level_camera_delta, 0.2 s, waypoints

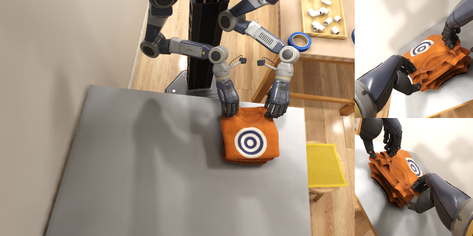R 206 1018 468, 0 96 -28, 37 -26 -89, 37, tips 15 20 124, 21 73 125, 4 73 125, -12 73 122, -28 76 109. L 368 1017 461, -14 95 -27, 13 29 95, 38, tips 15 -21 124, 21 -73 125, 4 -73 125, -13 -73 121, -28 -76 109. Base. Camera 1890, -1 92 39, 100 1 0

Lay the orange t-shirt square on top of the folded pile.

R499492501502503499501t500499500i500500500m500500500r500500500l501500500 L500492501500500501501t500501500i500500500m501499500r500500500l500501500 B500500500
